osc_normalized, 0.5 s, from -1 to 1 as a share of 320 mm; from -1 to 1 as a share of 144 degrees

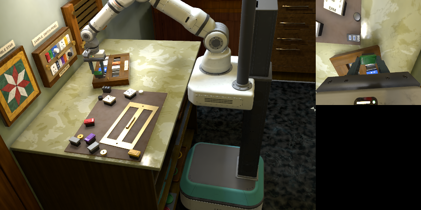R 692 58 105, 0 0 -100, 99 17 0, 46. Base. Camera -88 1347 940, 27 -75 -60, -96 -27 -9

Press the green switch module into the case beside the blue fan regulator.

[0.039, -0.161, -0.025, 0.000, -0.001, 0.049, 0.34, 0.000, 0.000, 0.000]
